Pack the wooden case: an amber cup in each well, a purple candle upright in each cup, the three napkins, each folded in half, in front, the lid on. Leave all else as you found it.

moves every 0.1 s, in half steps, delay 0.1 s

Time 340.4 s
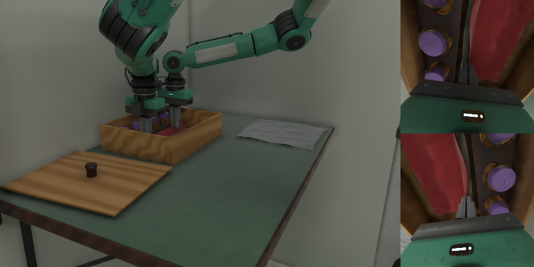C518 R481586535500600500411500546002e570505528 L460584499500600500588500453002e475499412

hold
hold
R502498499500500500522 L501498497500500500522
L501498497
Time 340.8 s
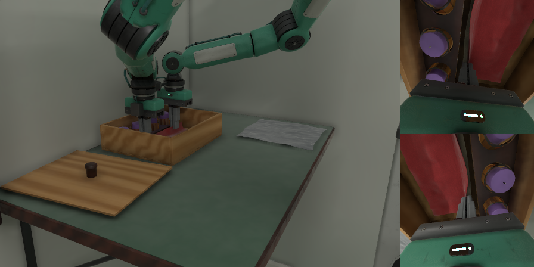C518 R480586535500600500411500546004e570505528 L460584499500600500588500453003e475499412

hold
hold
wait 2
R501492497 L501492497
R499486498 L501486497
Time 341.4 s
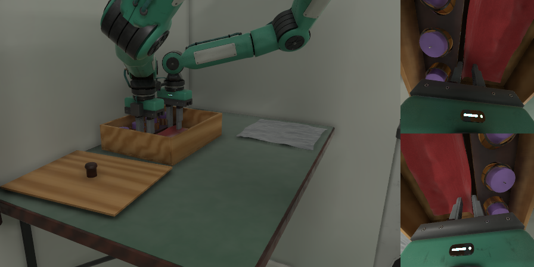C518 R481586535500600500411500546024e570504528 L460584499500600500588500453024e475499412

R499476498 L501476497
R501466497502500499503 L500468496502500499503
R504460495 L503462493
R506456491500500500505 L508458493500500500505e480492486
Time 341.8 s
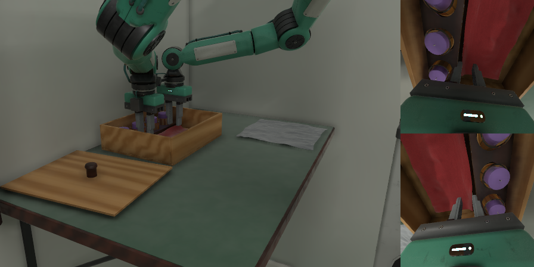C518 R480580535500600500411500546027e571503530 L460579499500600500588500453027e472499409

R514452489 L515454491e480492486
R522450486499500498506 L521450485500498500506
R526452484 L526452484
R524456485 L523456484
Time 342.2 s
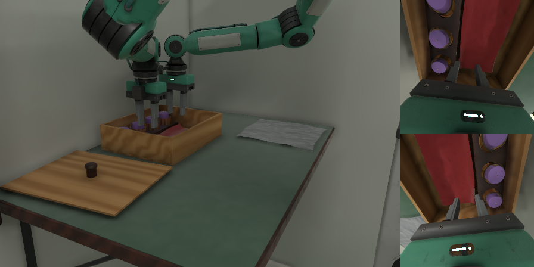C518 R484570533500600500411500546038e576502534 L463569497500600500589500454038e468499404

R518468487 L518468487
R511480491 L513480490
R506490494 L509490495
R502494496500500500503 L502496496500502500503
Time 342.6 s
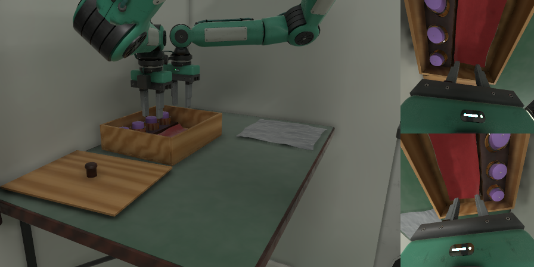C518 R487565531500600500411500546038e579501535 L467563495500600500589500454038e467499402

L501498497
hold
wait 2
R507498496500504500500 L503498501500504500500
R517498494500508500503 L505498501500508500503
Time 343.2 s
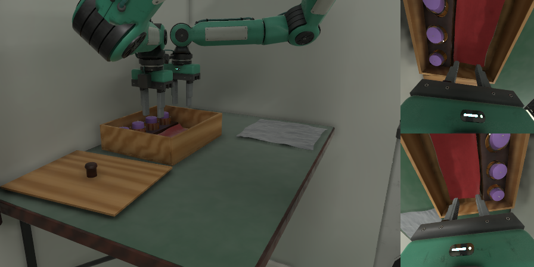C518 R487564531500600500412500547041e580501535 L467563495500600500588500453041e467499402

R533498489502516499500 L511498503500516500500
R543498483501524502503 L516496504500524500500
R552500478501530502500 L519496505500530500500
R558500479500532500500 L520498506500532500504
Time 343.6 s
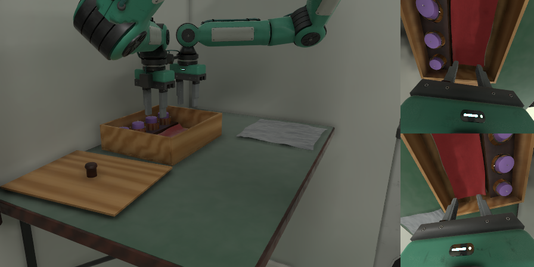C518 R495564529500600500419500558046e589503535 L470563497500600500581500441044e467498404

R558500476499534498500 L521498508500532500500
R556498477500534500500 L521498508500534500500
R554498474500534500500 L524498509502534499500
R554498474500534500500 L526498512502534499500
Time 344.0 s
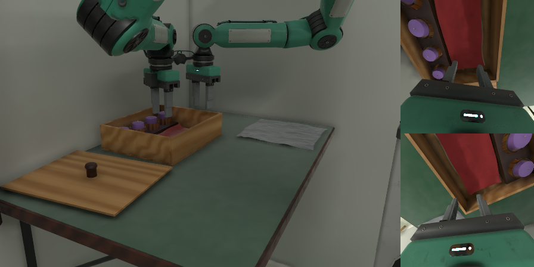C518 R507564525500600500436500577046e600504533 L474563499500600500564500423048e468497407

R552498471500534500500 L527498514500534500500
R553498472500534500500 L527498514500534500500
R551500472499532498500 L529498513500532500500
R550500470499534498500 L532498514500532500500
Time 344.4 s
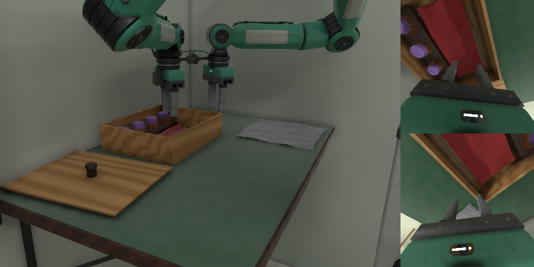C518 R518564519500600500457500590046e611506530 L480563502500600500542500409048e469495411

R547498469500534500500 L532498514500532500500
R544498469500532500500 L532498514500534500500
R542500470500530500500 L532498514502532499500
R538500474500528500500 L529498513502528499500
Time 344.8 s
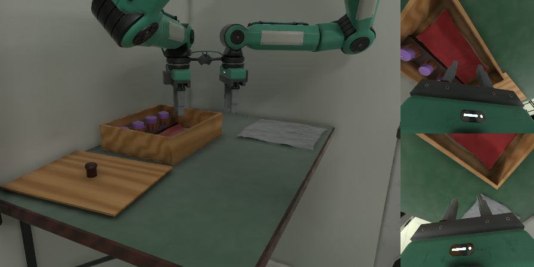C518 R528564513500600500481500598046e620506526 L487563506500600500519500402048e472494416

R528498481500520500500 L521498508500520500500
R515498486500512500500 L512496504500512500500
R508498493
L502498499
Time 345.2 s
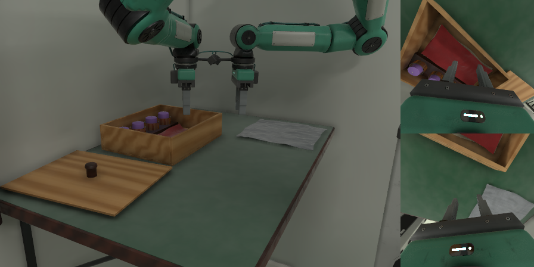C518 R533564510500600500494500600046e624507524 L491563508501600500506500400048e473493418

R501498497
hold
hold
B501499493
B504498480
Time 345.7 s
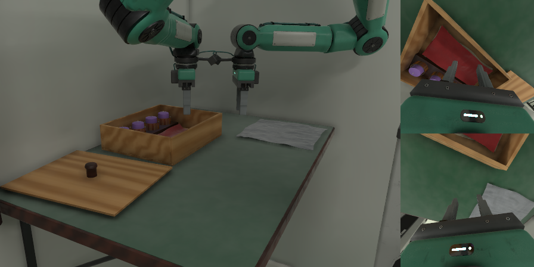C518 R533564510500600500494500600046e625507524 L491563508501600500506500400048e473493419

B506496465
B508494452
B510492441
B512492434
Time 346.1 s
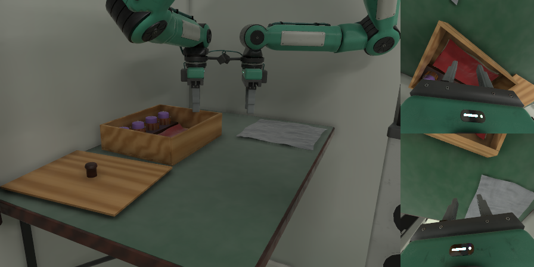C518 R544564517500600500505500600046e640507520 L502563521501600500495500400048e475493436

B512491428
B512491427
B512491427
B512492432
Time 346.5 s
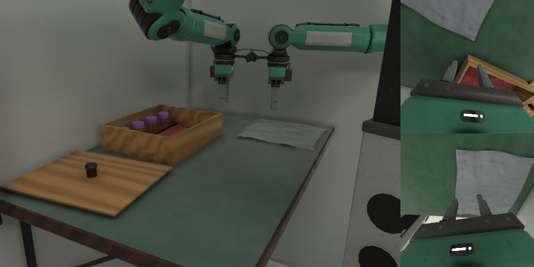C518 R567564528500600500526500596046e661507510 L526563540501600500474500404048e482493464

B511493439
B509494450
B506495461
B504497475
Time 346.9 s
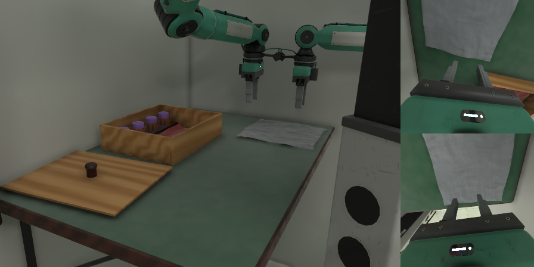C518 R587565532500600500542500591046e675507500 L548563552500600499458500409048e491493482

B502499489
hold
hold
hold
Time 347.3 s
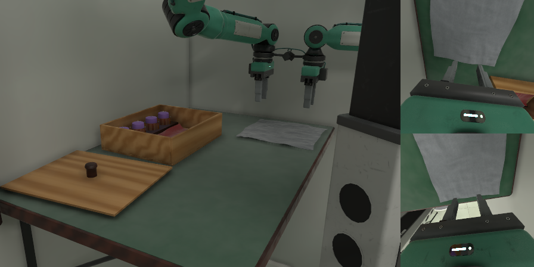C518 R590564533500600500545500589046e676507499 L553563553500600499455500411048e492493484

hold
hold
hold
hold
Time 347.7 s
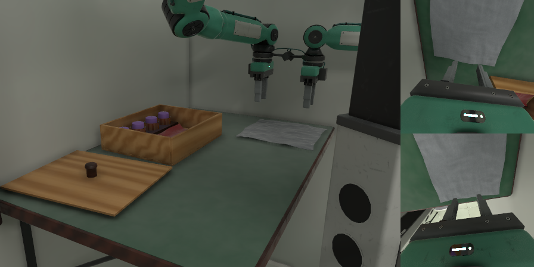C518 R590564533500600500545500589046e676507499 L553563553500600499455500411048e492493484

R498506497 L498506497
R501514497 L501514497
R502528496 L502528496
R502540496 L502542499
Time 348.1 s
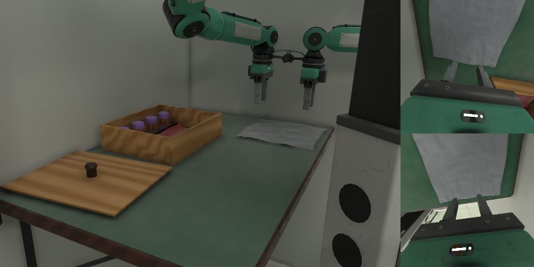C518 R590568533500600500545500589046e676507498 L553567553500600499455500411048e493494484

R502548496 L501550497500502500500
R501550497500502500500 L502552496
R502550496 L503550498
R502544496 L502546499503500501500
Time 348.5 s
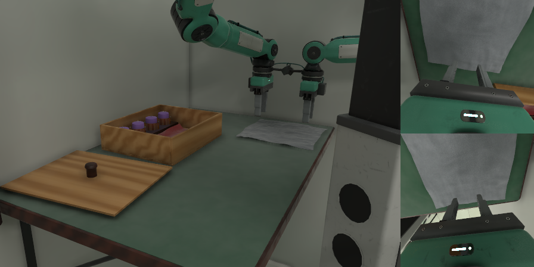C518 R591580532500600500546500589046e675509496 L554580553500600499454499411048e499497482

R501532497 L501532497
R499520498 L501518497
L499508498
L498502497
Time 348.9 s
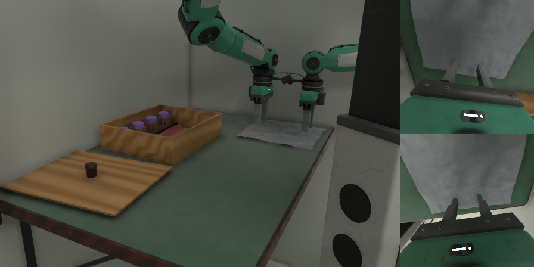C518 R591584532500600500546500589046e674510495 L554584553500600500454500411048e502498482

R501498497
hold
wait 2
R499500498 L499500498
R498504497 L499504498
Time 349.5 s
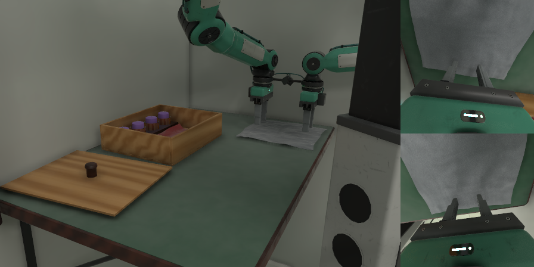C518 R591584532500600500546500589046e674510494 L554584553500600500454500411048e502498482

R498508497502502499500 L501508497
R498512497 L500512496
R498516497 L500514496
R498516497 L498514497
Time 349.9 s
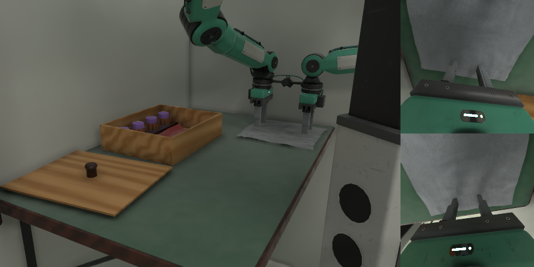C518 R591587532500600500547500588046e673511494 L554586553500600500454500411048e504498481

R498516497 L499512498500502500500
R499514498 L499512498
R501510497 L498510497
R499506498 L498506497
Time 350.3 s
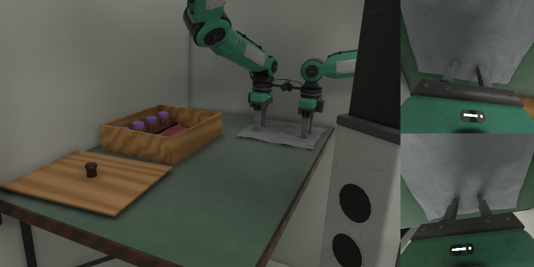C518 R591590532500600500547500588046e672512493 L554590553500600500453500412048e506499481

hold
hold
R501502497500500500494 L499502498500500500492
hold
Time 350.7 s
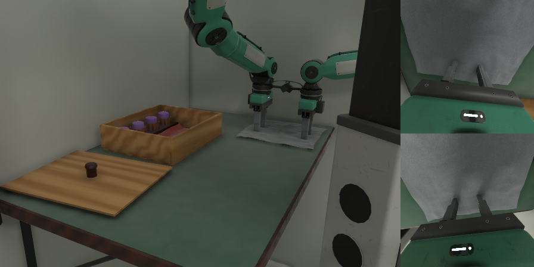C518 R591591532500600500547500588046e672512493 L554590553500600500453500412048e506499481

hold
hold
R499502498502500499495 L498502497500500500495
hold
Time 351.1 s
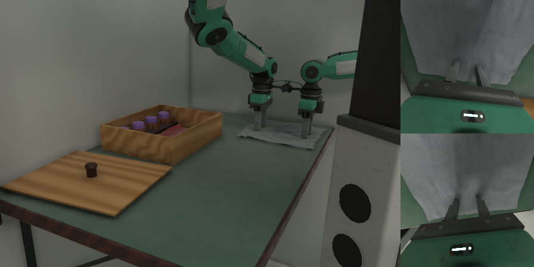C518 R591591532500600500547500588036e672512493 L554590553500600500453500412036e506499481

hold
R500502500500500500495 L498502497500498500495
hold
L500502496500500500500
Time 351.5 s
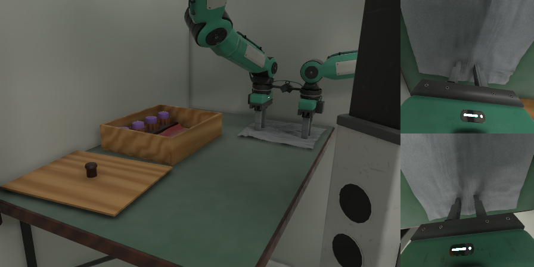C518 R591591531500600500547500589031e671512493 L554590553500600500454500411031e506499481

R502502499502500499495 L500502496500500500494
hold
L499502498
R502502499500500500494 L499502498500500500495
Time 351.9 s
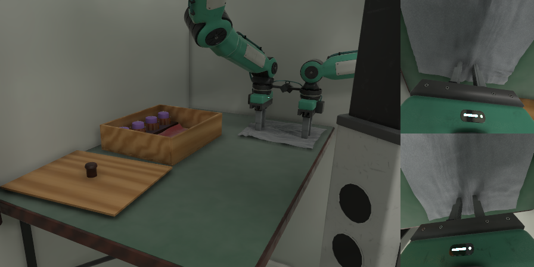C518 R591591532500600500547500589026e671512493 L554590553500600500453500411026e506499481

hold
hold
R502502499502500499496 L498502497500500500495
hold
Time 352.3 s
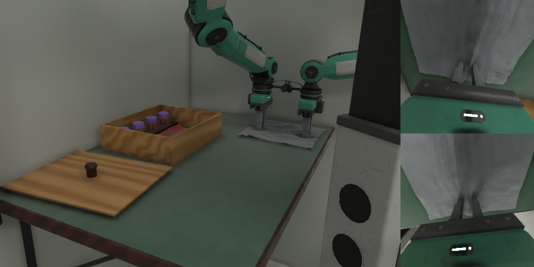C518 R591591532500600500547500589017e672512493 L554590553500600500453500412016e506499481

hold
R502502499500500500492 L498502497500500500492
R502502499500500500492 L498502497500500500492
R502502499500500500495 L498502497500500500495
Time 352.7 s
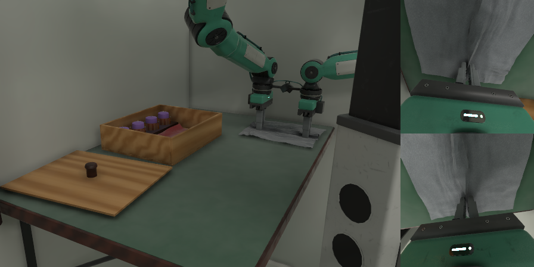C518 R591591531500600500547500589008e672512493 L554590553500600500453500412007e506499481

hold
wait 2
R502498499 L498498497
R502494499 L498492497
R501484497 L498482497
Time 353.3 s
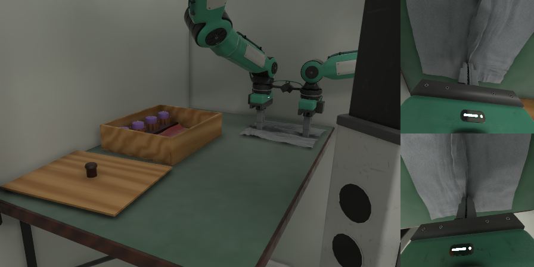C518 R591590532500600500547500589002e672512493 L554590553500600500453500412002e506499481

R500474496 L498472497
R500466496 L497464499
R499462498 L499460498
R500458500 L499456498
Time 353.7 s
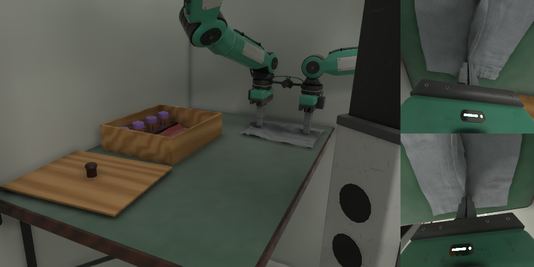C518 R591585532500600500547500589002e674510494 L554584553500600500453500412002e501498481

R500456500 L498456497
R501452497 L499452498e478484511
R500450496 L499450498
R501450497 L498450497
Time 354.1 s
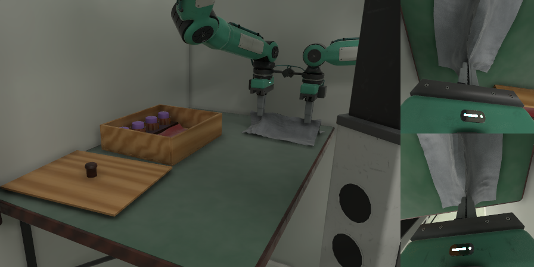C518 R591575532500600500546500589002e676508496 L554574553500600500453500412002e496496483

R499450498 L497450495
R497452495502498499500 L494452490500496500500
R492456491502494499500 L487456482500492500500
R488460488499488498500 L481460472500488500500
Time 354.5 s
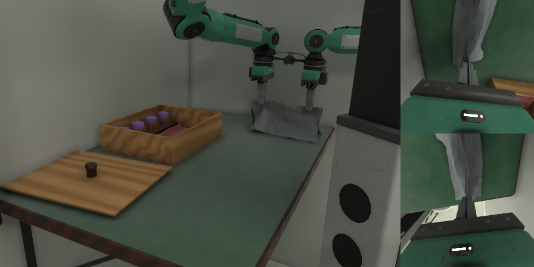C518 R591565531500600501545499589002e677506498 L553564551500600500455500411002e490494483

R486464485499486498500 L475464463500486500500
R481468484500482500500 L471468457500482500500
R480472482500480500500 L466470453498480501500
R473474483500478500500 L463474450498478501500
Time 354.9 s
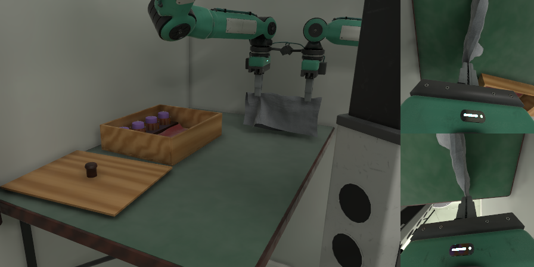C518 R587558529500600500535500594002e675506501 L547556544500600501466501406002e480496478

R469478484500478500500 L463478450499478498500
R465482484500476500500 L460482449499476498500
R463484485500474500500 L456486447498474501500
R460484484500474500500 L456488447498474501500
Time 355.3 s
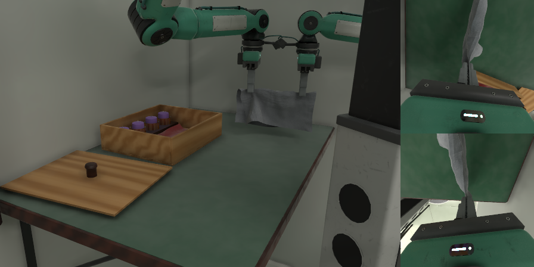C518 R581554526500600500518500598002e669508505 L539552533501600500483500402002e469499469

R460486484500474500500 L455486450500474500500
R460486484502474499500 L457486449500474500500
R458486485502474499500 L456486447500474500500
R456486485500472500500 L458486446498472501500
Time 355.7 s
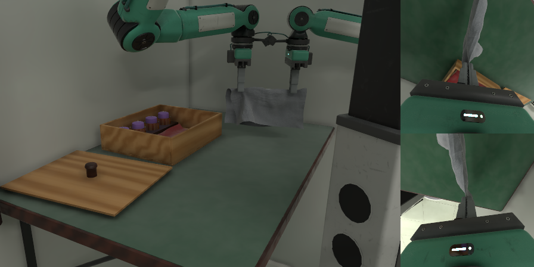C518 R572551523500600501498499600002e661510510 L530549523500600500502500400002e460501458

R455486483500472500500 L458486446498472501500
R453484484500472500500 L460486445500472500500
R450484483500472500500 L460486445500472500500
R450484483500472500500 L460486445500472500500
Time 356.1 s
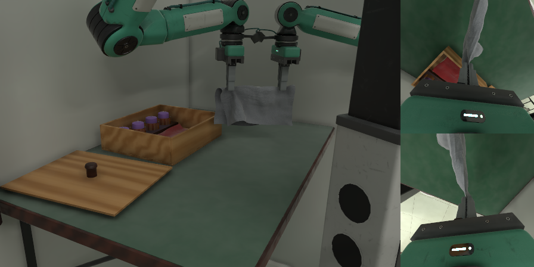C518 R562548520500600501478499597002e651511514 L521547511500600500523500403002e453503447

R451486485500472500500 L461486447498472501500
R450486491500472500500 L464488452498472501500
R449486493500472500500 L464488456500472500500
R449486496500472500500 L464488461500472500500
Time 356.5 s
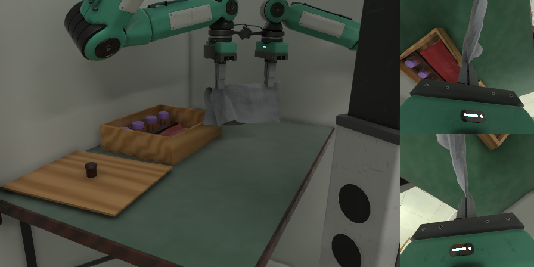C518 R551545518500600501458500591002e639512519 L513544501500600500543500410002e446503435

R448488499500472500500 L467488464498472501500
R444488501501472502500e444484534 L469488468498472501500
R444488501501472502500e444472543 L469490468500472500500
R444488501500472500500e443474537 L468488470500472500500
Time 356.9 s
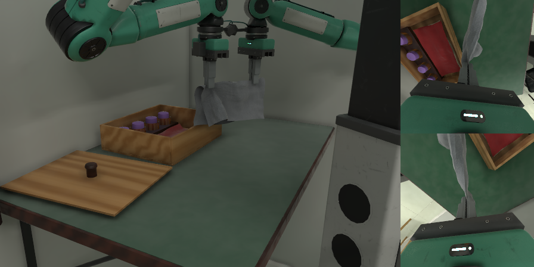C518 R539543517500600501440499580002e627508526 L505542493500600500561500421002e442502425

R445488498500472500500 L470488469500472500500
R445488498500472500500 L471490471498472501500
R443488499500472500500 L472490473498472501500
R444490501501474502500 L470490478498474501500
